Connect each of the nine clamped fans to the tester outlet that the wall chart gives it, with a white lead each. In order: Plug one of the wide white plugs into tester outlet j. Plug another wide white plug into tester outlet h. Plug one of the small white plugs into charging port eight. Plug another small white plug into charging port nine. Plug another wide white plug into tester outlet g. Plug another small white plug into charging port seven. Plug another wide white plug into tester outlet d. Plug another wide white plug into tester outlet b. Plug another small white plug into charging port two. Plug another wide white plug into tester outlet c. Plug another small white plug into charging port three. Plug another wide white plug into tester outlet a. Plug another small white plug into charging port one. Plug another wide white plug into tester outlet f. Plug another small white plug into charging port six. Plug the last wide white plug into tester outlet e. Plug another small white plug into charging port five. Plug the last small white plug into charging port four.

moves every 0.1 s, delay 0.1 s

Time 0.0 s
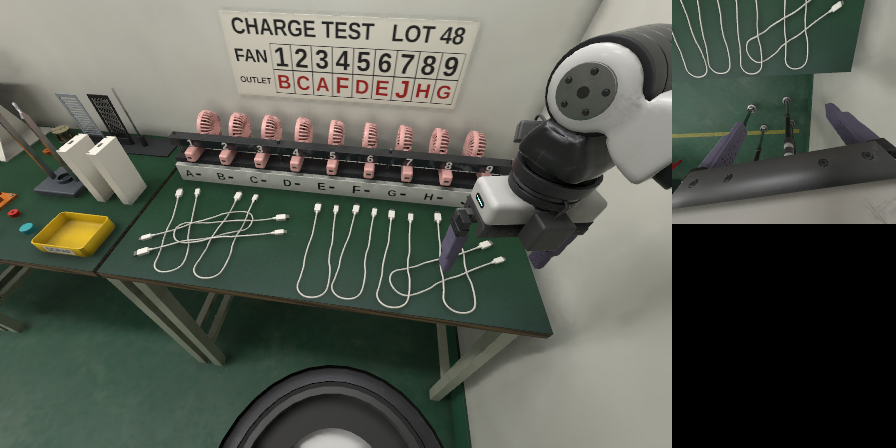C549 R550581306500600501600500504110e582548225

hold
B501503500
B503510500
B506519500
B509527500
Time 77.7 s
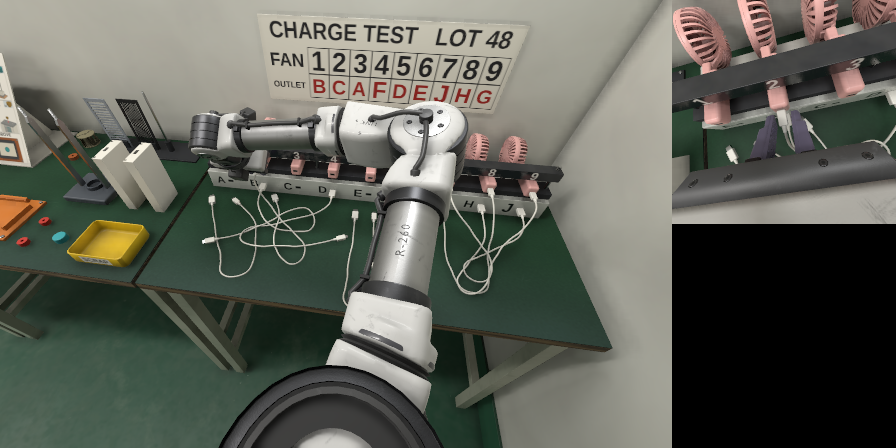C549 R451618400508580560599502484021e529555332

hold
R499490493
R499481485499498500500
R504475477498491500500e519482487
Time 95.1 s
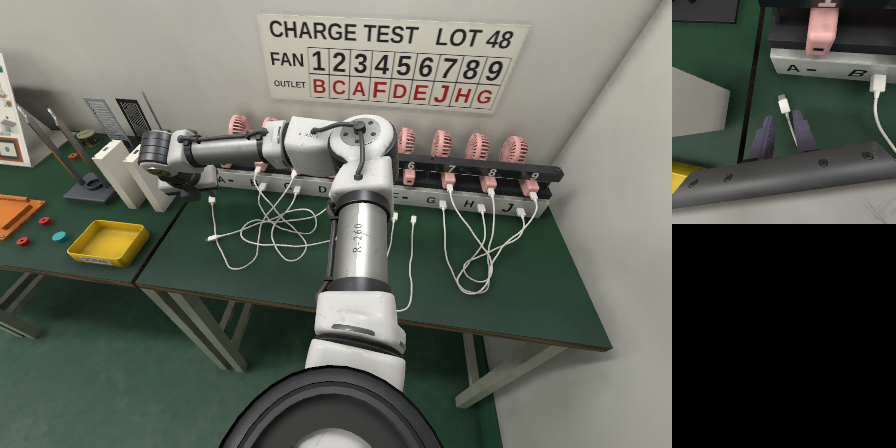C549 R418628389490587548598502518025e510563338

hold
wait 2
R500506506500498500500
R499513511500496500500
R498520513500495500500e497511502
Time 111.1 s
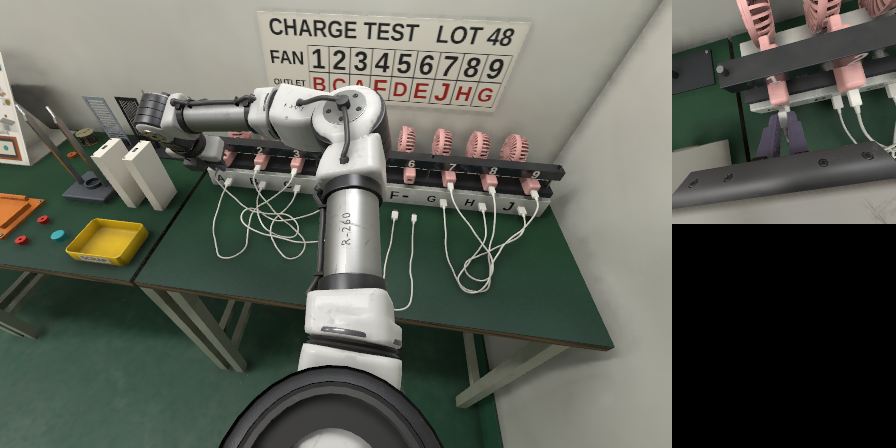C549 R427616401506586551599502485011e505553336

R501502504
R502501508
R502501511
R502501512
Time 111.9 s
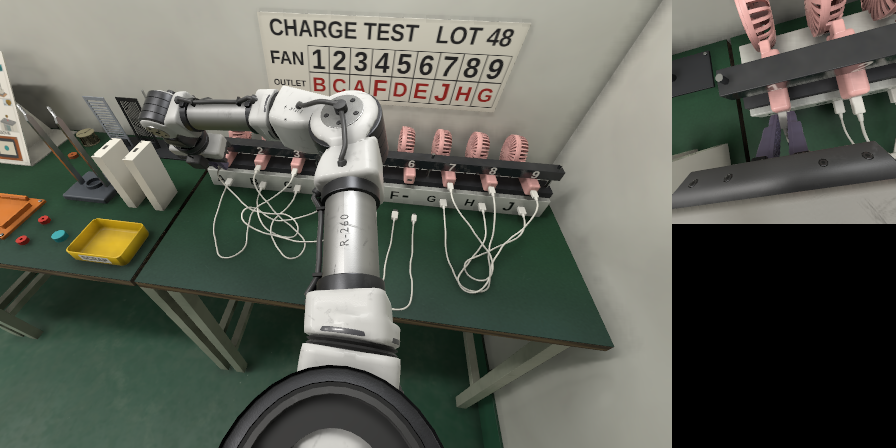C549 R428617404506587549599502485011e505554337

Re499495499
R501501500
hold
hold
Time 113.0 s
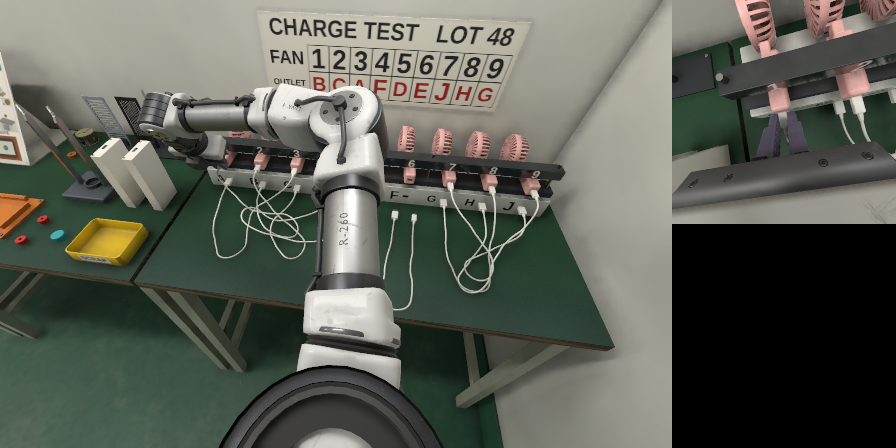C549 R428617404506586551599502485011e505553336

hold
hold
R499499500
hold
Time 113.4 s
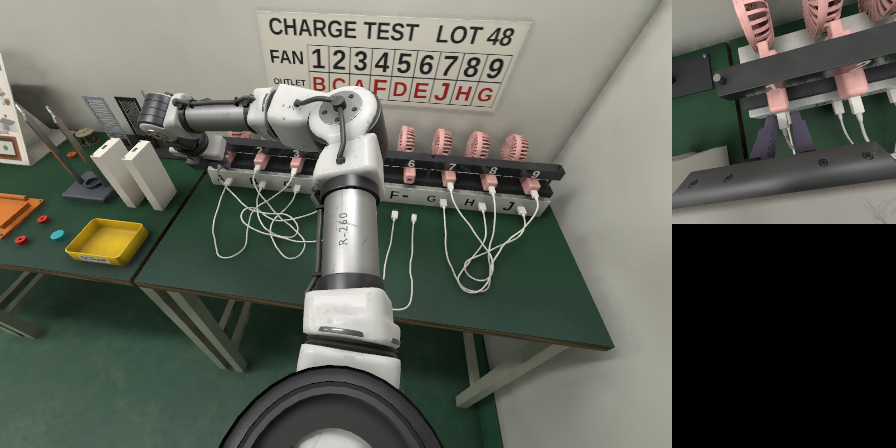C549 R428617404507586551599501484021e504553336

hold
hold
R499490494
R500479487
R509471478e519488495
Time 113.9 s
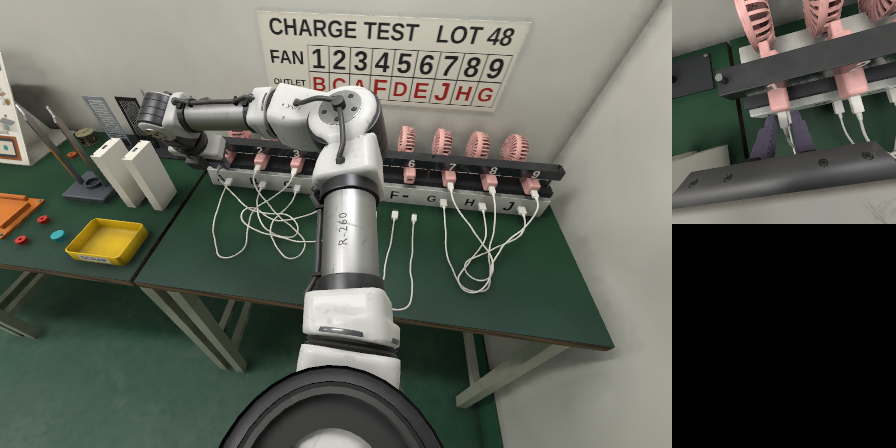C549 R428616403507586551599501485021e504552336

R522471474499500501504e531491494
R540483478499501501500e546499492
R554498482e556510490
R561508486499502500500e558511486
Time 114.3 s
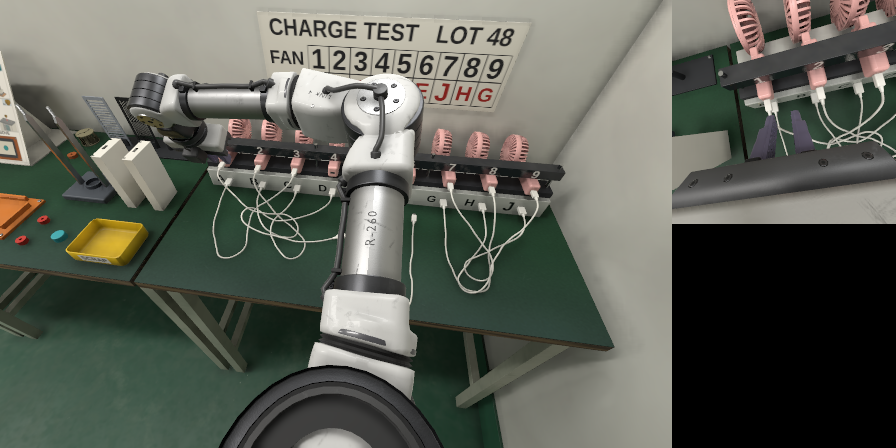C549 R436605394506586551599502484024e517549333

R562510487e556505480
R562510487e554502475
R562510487499502500500e552503471
R562510488e549504468
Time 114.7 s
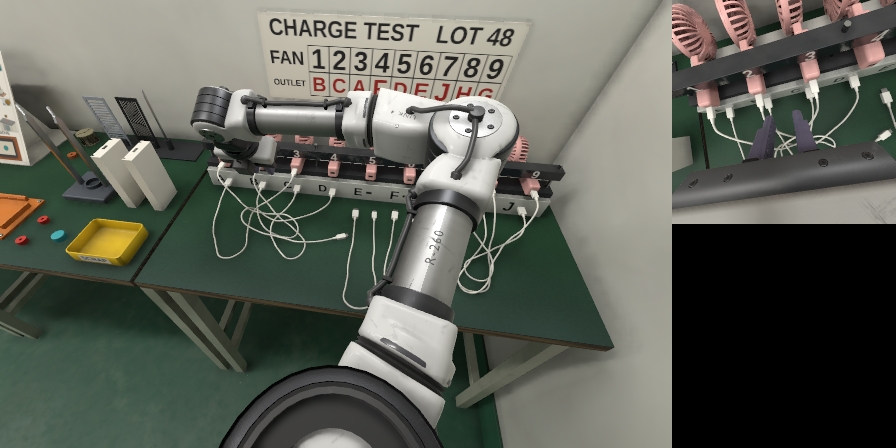C549 R462608388507586551598502483025e542552325

R561511488e547505465
R561510487499501500500e545505461
R561510487499502500500e541506459
R561510487e538507456
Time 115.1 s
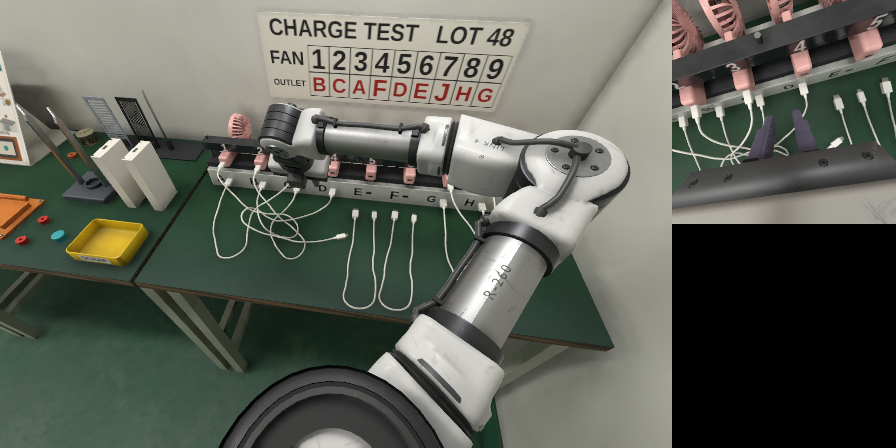C549 R488613382508586550598502481025e562553310

R561510488499501500500e535508454
R561510488499502500500e531508453
R560510488e526507453
R555513489e521509457
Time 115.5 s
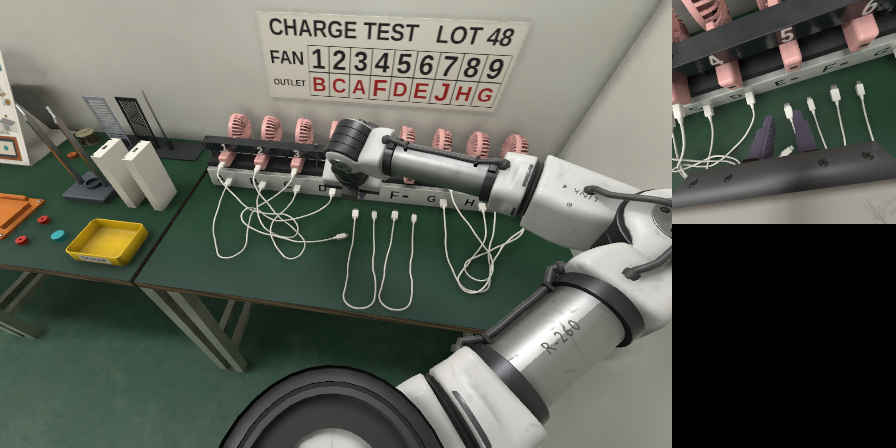C549 R514617377509587549598502479025e577557290

R547515492499501500500e516510465
R532517497
R518518500500501499500
R507514502
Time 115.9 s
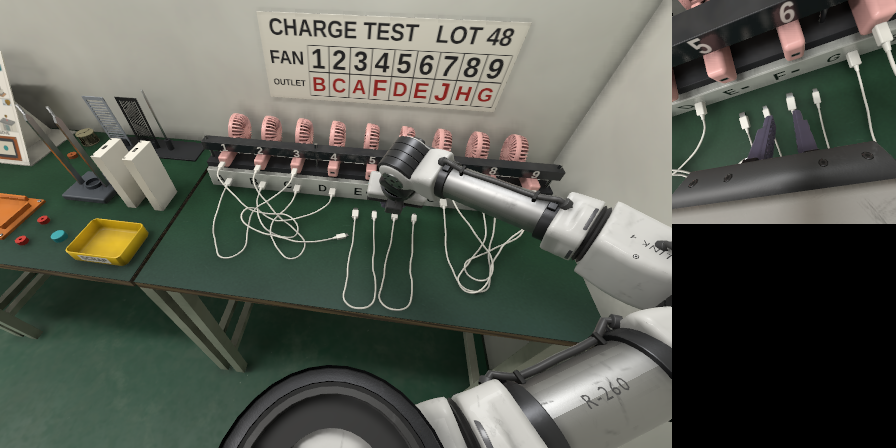C549 R534623374509587548597502477025e584561276

R503508502
R500503501
hold
hold
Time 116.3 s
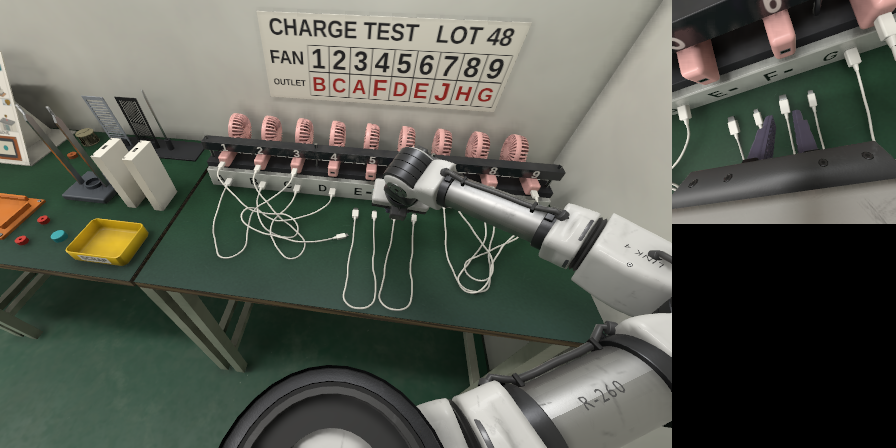C549 R536627375510587549597501477025e585563276

R500500500
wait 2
R502506506
R503513511
R503519512
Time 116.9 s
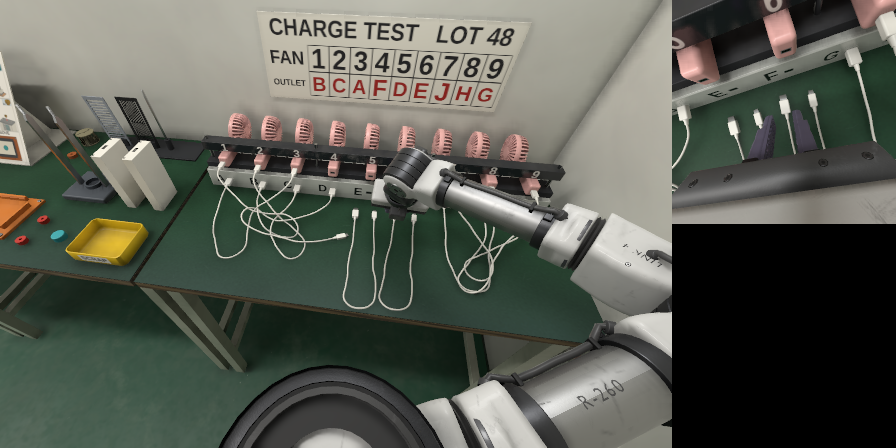C549 R536627376511587549597501477025e585564277

R503521510e498510509
R502518506
R501512502
R500506500
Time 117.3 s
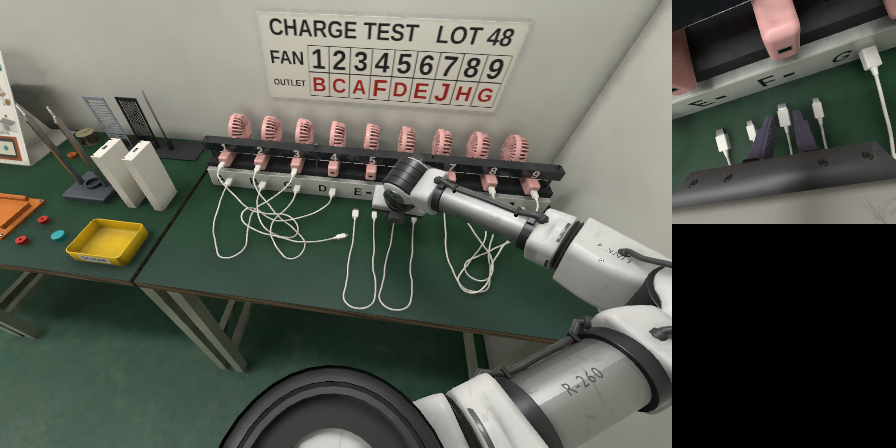C549 R538636380510587549597501477025e584569280

R500502500
hold
R500502500500500500475
hold
hold
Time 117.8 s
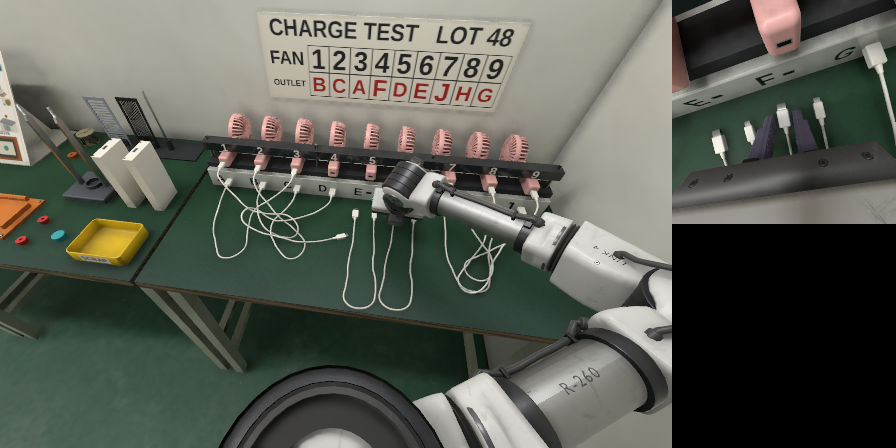C549 R538637380511586549597501477025e584570280

hold
hold
hold
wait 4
R500490501500499500500
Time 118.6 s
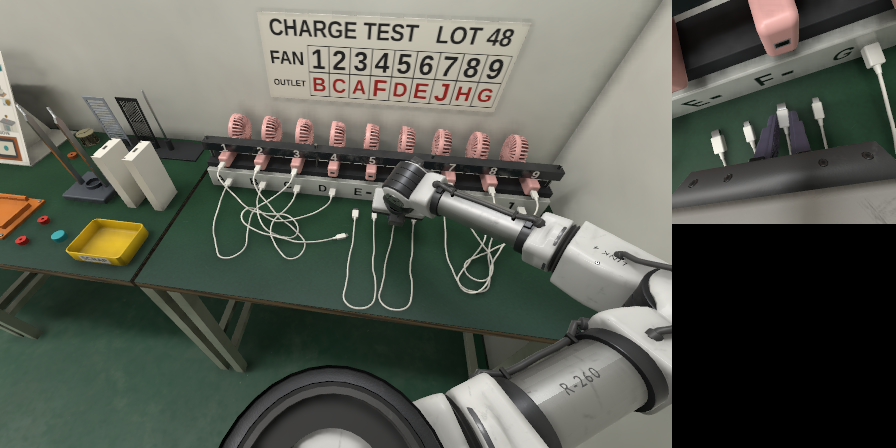C549 R538637380511586549597501476015e584570280

R503479501500498500500
R512479502501496500500
R518487503501493500500e504493485
R515497506
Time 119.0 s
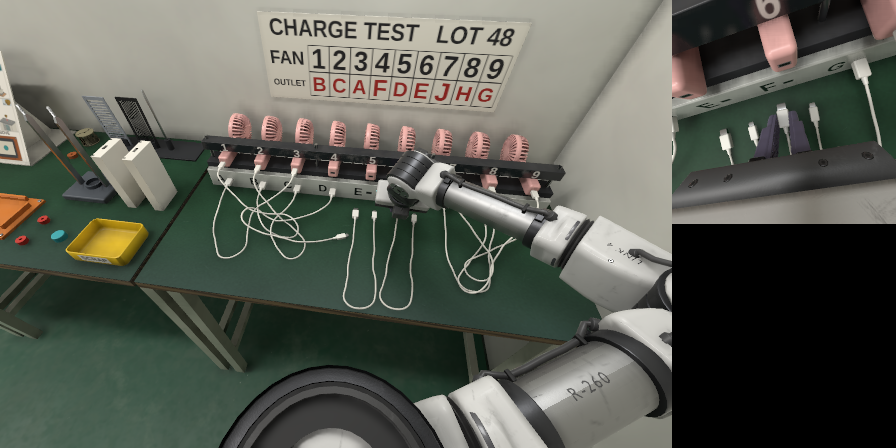C549 R540631380510586550598501480015e585567278

R507503507500498500500
R502504506
R501503503
R500501501
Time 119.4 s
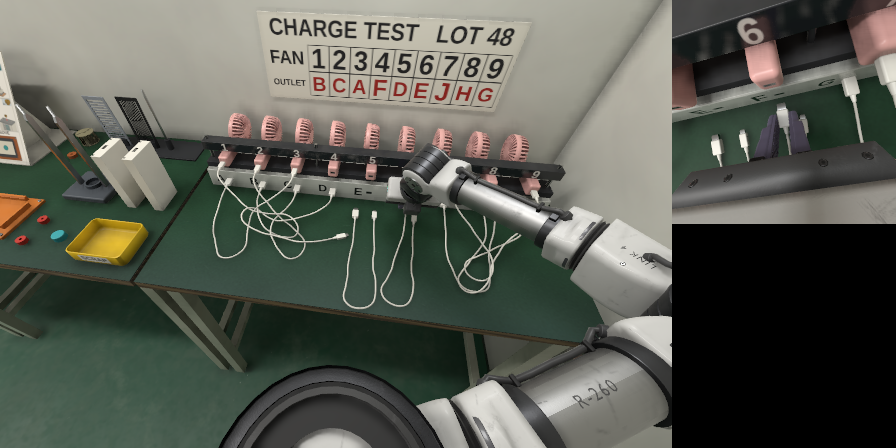C549 R544630382507586550599501484015e585567276

hold
hold
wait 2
R501500504
R501500509
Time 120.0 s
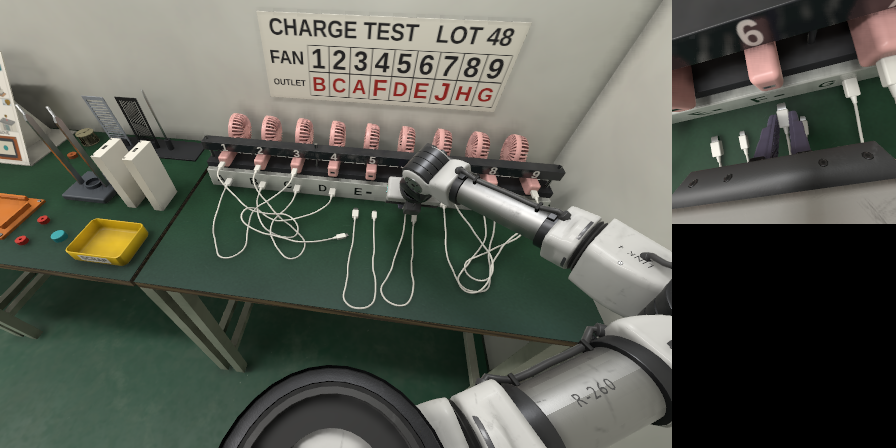C549 R544631383507586551599501484015e585567277

R501501512
R502500511
R503500511
R502500513
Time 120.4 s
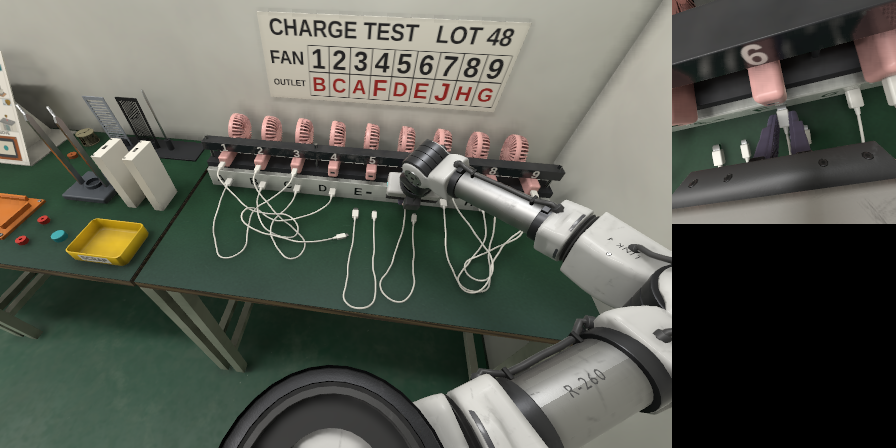C549 R544631387507586550599501484015e584568280

R502500511
hold
R501500503e501500498
R500500500e502498495
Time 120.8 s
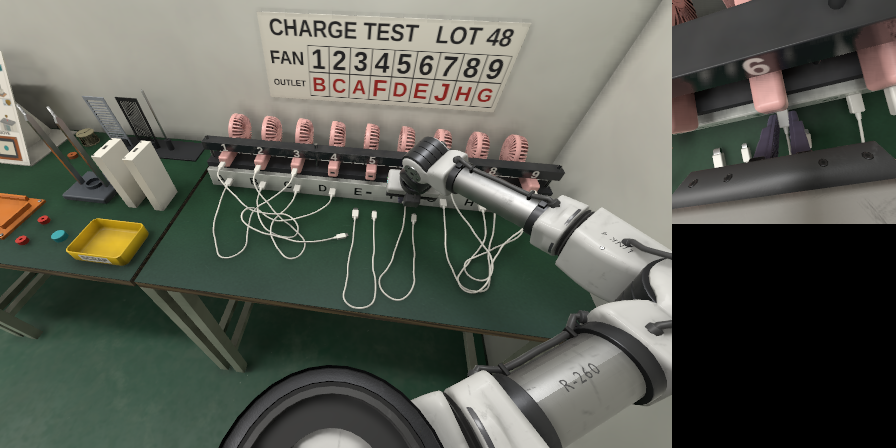C549 R545631388507587549599501484015e583568282

R500500499502500500500e501500497
Re501499497
hold
R500500500
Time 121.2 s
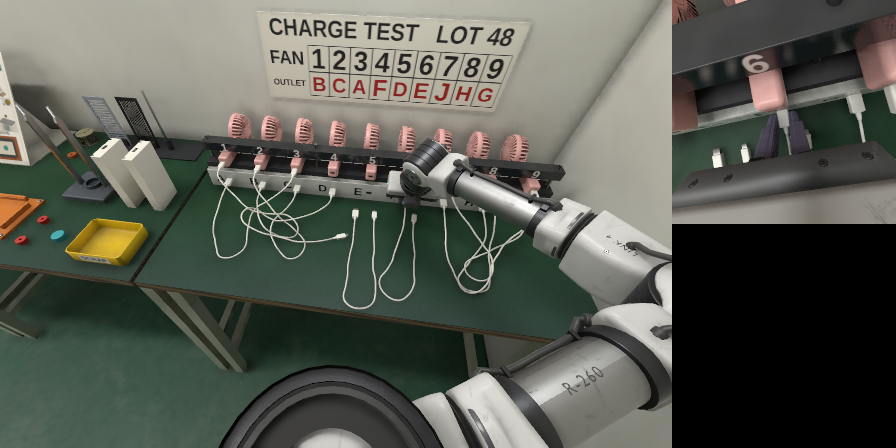C549 R545631388507586551599501485015e584568280

hold
R500500499
hold
hold
R500500499500500500510
R500500500
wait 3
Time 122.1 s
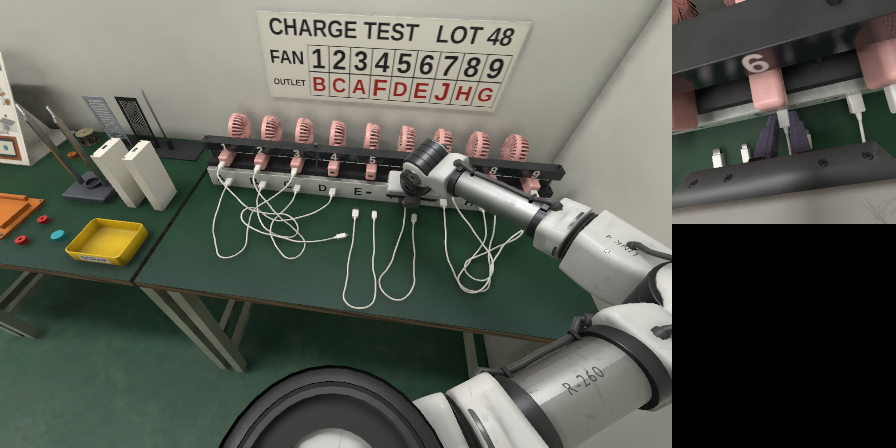C549 R545631388507586551599501485023e584567280

hold
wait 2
R499490494
R496479487
R484473478500499500500
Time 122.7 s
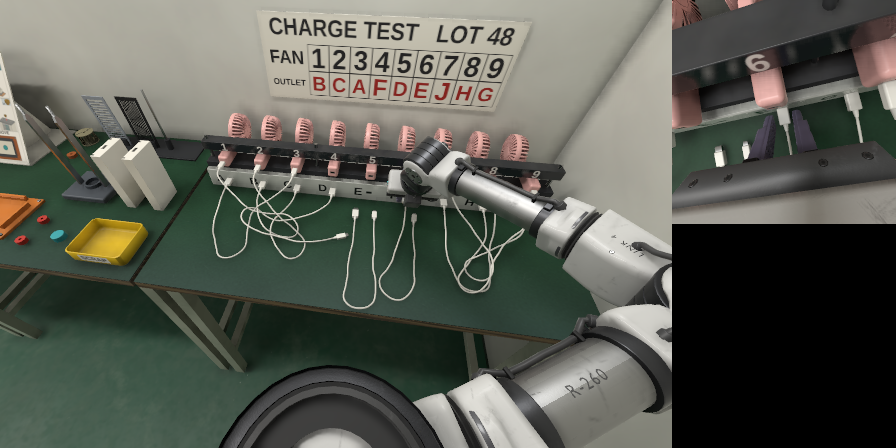C549 R544628386507586551599501485025e584567279

R471476473499498500496e500481491
R460488475e497485501
R458501480499498500500e495492510
R467512488
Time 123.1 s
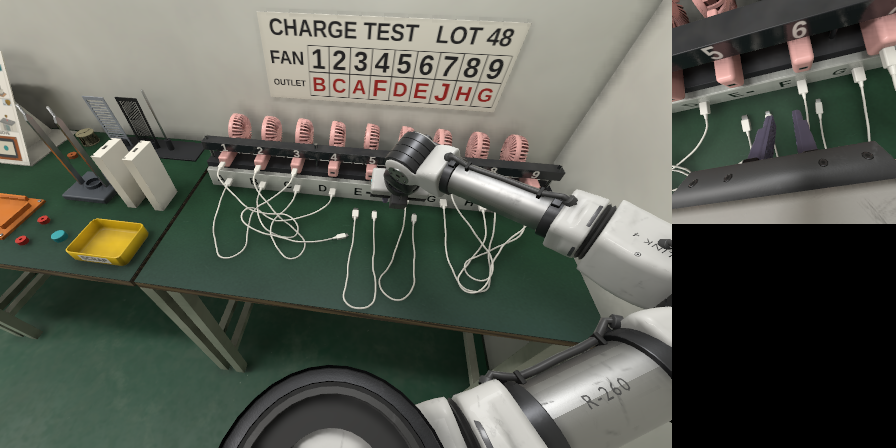C549 R531620376506586551599501487025e584560276

R481516496
R492514500500499501500
R498509501
hold
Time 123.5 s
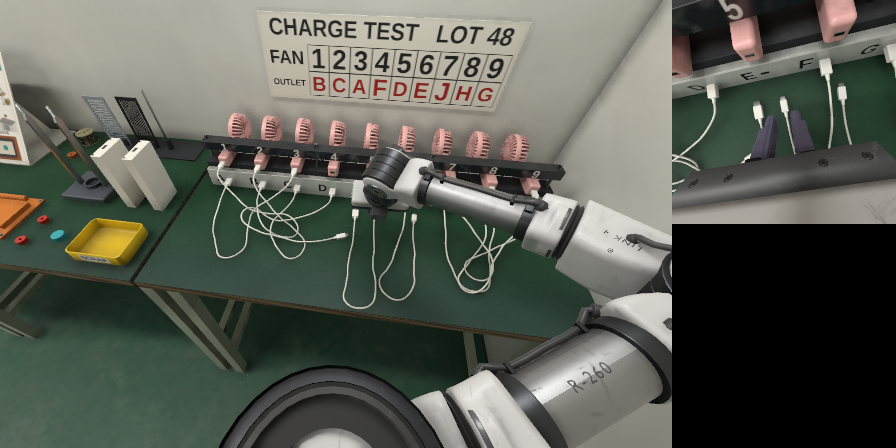C549 R524626374505586550599502488021e583562281

hold
R500500500
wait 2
R500506506
R501513511
R501519512
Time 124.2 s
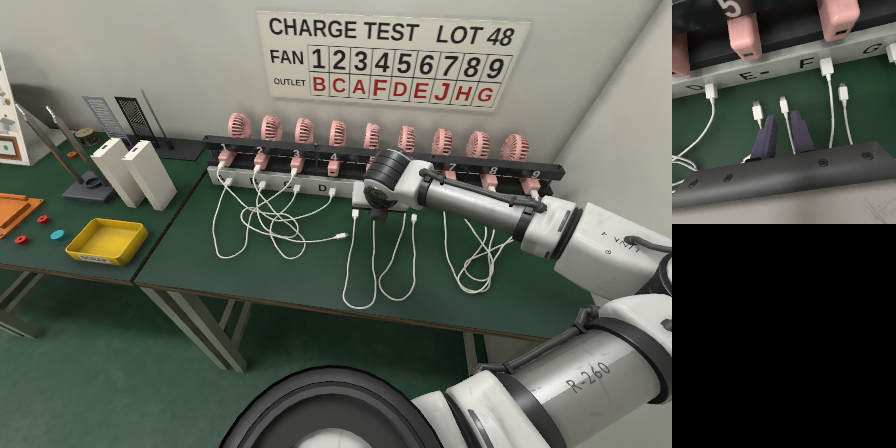C549 R524627375504586550599502488021e583563282

R501521510500500499500e496509512
R501518507
R500513503
R500507500
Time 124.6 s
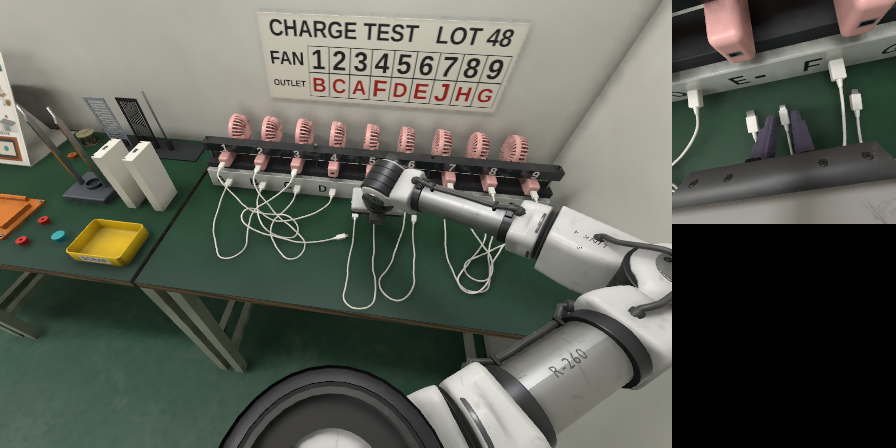C549 R525636380505586550599501488021e582568286

R500502500
hold
R500502500500500500479
hold
hold
